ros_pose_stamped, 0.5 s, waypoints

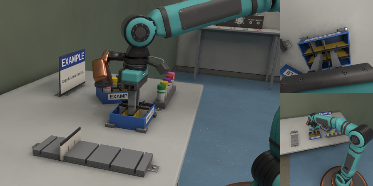R 560 130 37, 0 0 -100, 18 98 0, 24. Camera 492 958 342, 6 -95 -29, -100 -8 6
pose: {position: {x: 0.5604, y: 0.1305, z: 0.0372}, orientation: {x: 0.093, y: 0.996, z: -0.001, w: 0.000}}
gripper: {position: 0.0240}

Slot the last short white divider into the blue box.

pose: {position: {x: 0.5601, y: 0.1307, z: 0.0539}, orientation: {x: 0.093, y: 0.996, z: 0.000, w: 0.001}}
